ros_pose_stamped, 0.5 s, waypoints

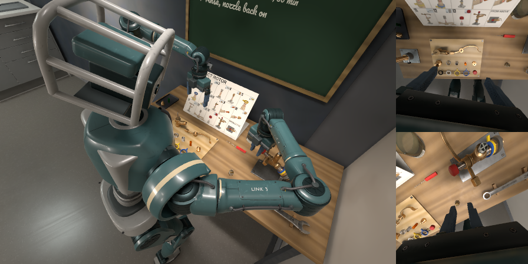R 477 -189 201, 1 0 -100, -5 -100 0, 26. L 407 160 302, -1 0 -100, 4 -100 0, 110. Base. Camera -73 -396 850, 46 50 -73, 78 -62 7
right_pose: {position: {x: 0.4771, y: -0.1893, z: 0.2006}, orientation: {x: 1.000, y: -0.026, z: 0.003, w: 0.000}}
right_gripper: {position: 0.0262}
left_pose: {position: {x: 0.4069, y: 0.1596, z: 0.3019}, orientation: {x: -1.000, y: -0.021, z: 0.003, w: 0.002}}
left_gripper: {position: 0.1100}
base: {forward: 0.0000, left: 0.0000, turn_left: 0.000}

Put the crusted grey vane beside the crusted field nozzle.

right_pose: {position: {x: 0.5742, y: -0.2552, z: 0.2095}, orientation: {x: 0.993, y: -0.119, z: 0.003, w: -0.002}}
left_pose: {position: {x: 0.4072, y: 0.1596, z: 0.3018}, orientation: {x: -1.000, y: -0.021, z: 0.003, w: 0.002}}
base: {forward: -0.0002, left: 0.0001, turn_left: 0.000}
